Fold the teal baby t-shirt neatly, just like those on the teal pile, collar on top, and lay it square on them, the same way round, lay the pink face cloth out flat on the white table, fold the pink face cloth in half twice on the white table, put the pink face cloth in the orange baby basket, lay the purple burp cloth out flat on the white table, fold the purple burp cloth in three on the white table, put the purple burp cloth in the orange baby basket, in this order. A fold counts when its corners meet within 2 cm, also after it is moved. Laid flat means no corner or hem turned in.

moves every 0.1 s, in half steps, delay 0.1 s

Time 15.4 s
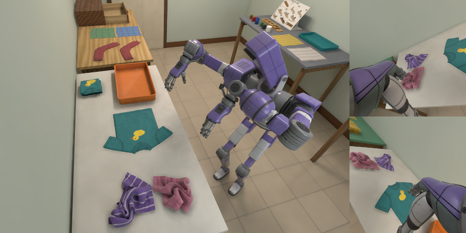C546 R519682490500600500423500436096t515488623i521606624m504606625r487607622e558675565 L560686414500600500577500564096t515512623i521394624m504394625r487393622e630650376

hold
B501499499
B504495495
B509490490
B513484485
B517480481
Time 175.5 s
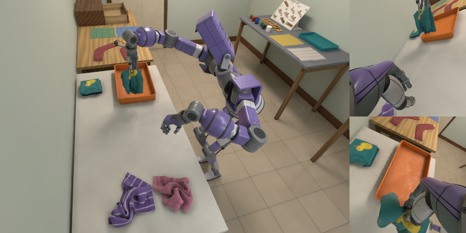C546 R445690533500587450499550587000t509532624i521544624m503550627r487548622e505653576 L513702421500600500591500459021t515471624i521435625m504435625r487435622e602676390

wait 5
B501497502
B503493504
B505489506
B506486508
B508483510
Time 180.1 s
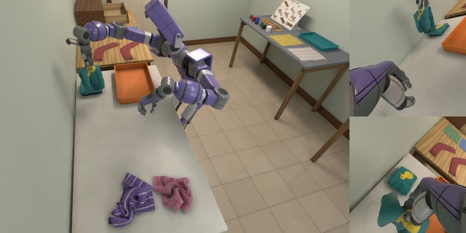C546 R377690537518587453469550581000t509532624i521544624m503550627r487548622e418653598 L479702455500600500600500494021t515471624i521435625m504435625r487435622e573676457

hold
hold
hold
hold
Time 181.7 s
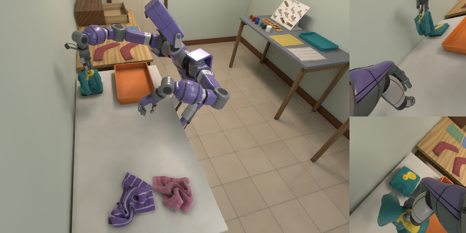C546 R373697536518587453469550581000t509532624i521544624m503550627r487548622e417657596 L479702455500600500600500494021t515471624i521435625m504435625r487435622e573676457

R488524504
R488520507
R489518510500502500500
R487518516
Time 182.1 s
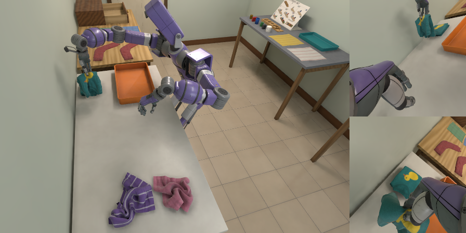C546 R370702537518587453470550581000t509532624i521544624m503550627r487548622e416660596 L479702455500600500600500494021t515471624i521435625m504435625r487435622e573676457

R487516520
R486514525502502501500
R484512528
R486512529502502501500
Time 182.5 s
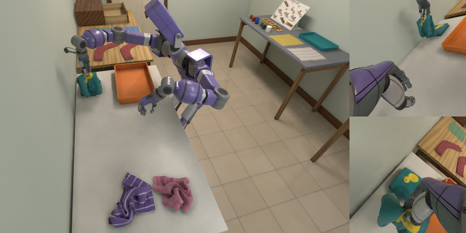C546 R367706541517587453470550582000t509532624i521544624m503550627r487548622e416662599 L479702455500600500600500494021t515471624i521435625m504435625r487435622e573676457

R488514530
R489514528502500501500
R491514525
R491514525502500501500e498500518
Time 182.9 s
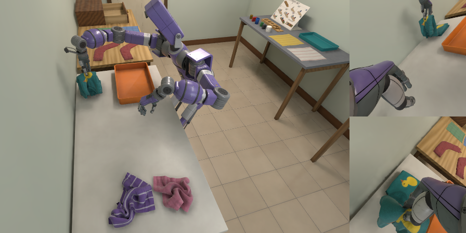C546 R365709547516587454471549582000t509532624i521544624m503550627r487548622e415663603 L479702455500600500600500494021t515471624i521435625m504435625r487435622e574676457

R491514525e498500518
R490512527502500501500e497500515
R490514527
R491512525502500501500
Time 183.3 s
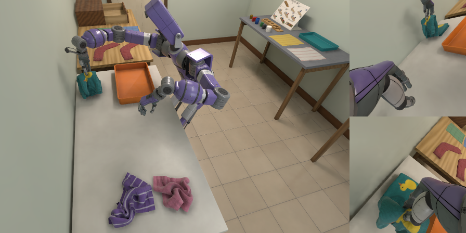C546 R363712552516588455470547583000t509532624i521544624m503550627r487548622e414664607 L479702455500600500600500494021t515471624i521435625m504435625r487435622e574676457

R491512525
R494514524503500499500
R493512522
R495508516502500501500
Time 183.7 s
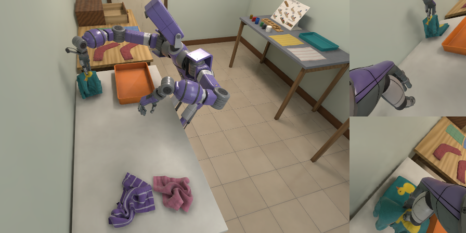C546 R361714557515589456470546583000t509532624i521544624m503550627r487548622e414665610 L479702455500600500600500494021t515471624i521435625m504435625r487435622e573676457

R496504509
R498502506
hold
hold
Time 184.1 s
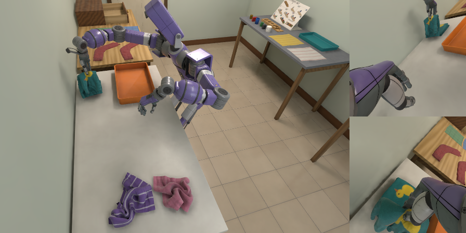C546 R360716560515589457470546584000t509532624i521544624m503550627r487548622e414666612 L479702455500600500600500494021t515471624i521435625m504435625r487435622e573676457

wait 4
R501502503
R498504506
R497508512503500499500
R496512514
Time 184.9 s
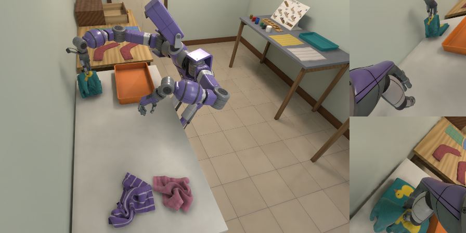C546 R360716561515589457470546584000t509532624i521544624m503550627r487548622e414666612 L479702455500600500600500494021t515471624i521435625m504435625r487435622e573676457

R494516517
R492516519502500501500
R494518520503502502500
R494518520
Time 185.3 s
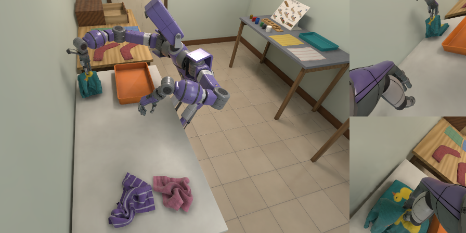C546 R358719565515590459470544585000t509532624i521544624m503550627r487548622e414667614 L479702455500600500600500494021t515471624i521435625m504435625r487435622e573676457

R492518519503500499500
R492518519
R494518517502500501500
R495518518503500502500
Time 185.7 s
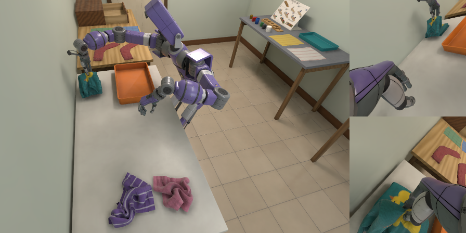C546 R357723569515591460470542586000t509532624i521544624m503550627r487548622e414669616 L479702455500600500600500494021t515471624i521435625m504435625r487435622e573676457

R495520518
R494520517
R494520517502500501500
R494520517
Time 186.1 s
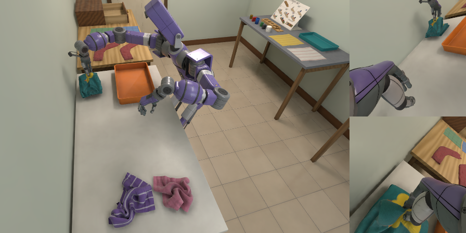C546 R356727572514591461470541586000t509532624i521545624m503550627r487548622e414671618 L479702455500600500600500494021t515471624i521435625m504435625r487435622e573676457

R495522516503500499500
R495520516503500499500
R495522516502500501500
R495522516502500501500
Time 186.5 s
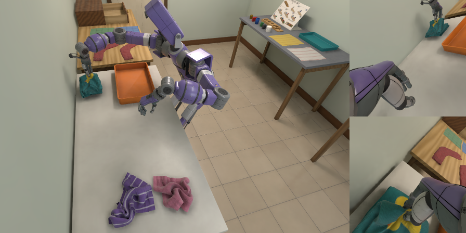C546 R354732576514592463470539587000t509532624i521545624m503550627r487548622e414673619 L479702455500600500600500494021t515471624i521435625m504435625r487435622e573676457

R496524514503500502500e499502502
R494522513
R497522512503500502500
R496524514
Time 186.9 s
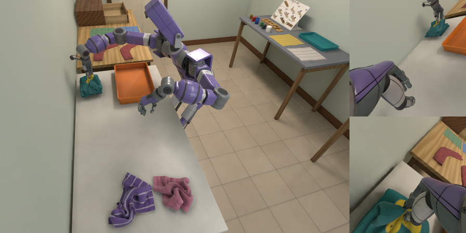C546 R353737579513593465469537587000t509532624i521545624m503550627r487548622e414674620 L479702455500600500600500494021t515471624i521435625m504435625r487435622e573676457

R497522512504500501500
R496518509
R499514504503500502500
R499510504
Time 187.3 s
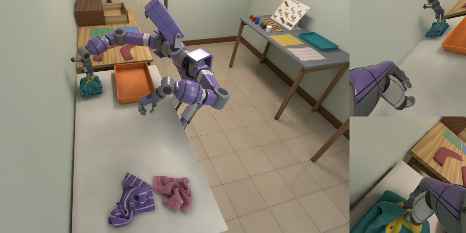C546 R353741581512594467469535588000t509532624i521545624m503550627r487548622e414676620 L479702455500600500600500494021t515471624i521435625m504435625r487435622e573676457

hold
R499502502
hold
hold
hold
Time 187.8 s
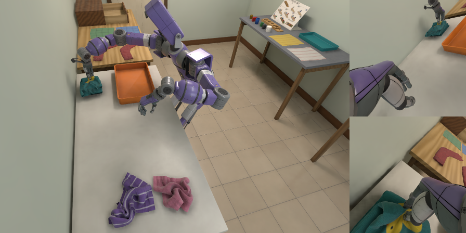C546 R353742581511594468469534589000t509532624i521545624m503550627r487548622e414676620 L479702455500600500600500494021t515471624i521435625m504435625r487435622e573676457

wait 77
R499500502
R499500504
R498502506503500499500
R496502509
R495502511
